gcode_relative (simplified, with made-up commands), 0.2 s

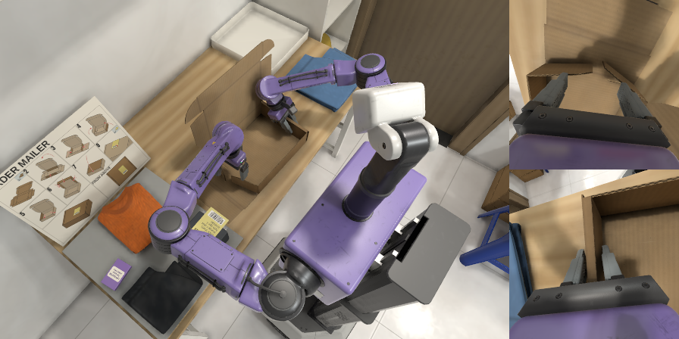R 426 -313 792, -45 -17 -88, -9 99 -14, 30. L 463 -12 835, 1 0 -100, 100 7 1, 92. Base. Camera 50 340 1867, 30 -34 -89, -77 -64 -1

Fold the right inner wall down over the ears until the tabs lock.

T1 G91 G1 X-1.6 Y1.9 Z1.1 A2.7 B-8.3 C-1.3 S30.4
T2 G91 G1 X0.0 Y0.0 Z0.0 A0.0 B0.0 C0.0 S94.0
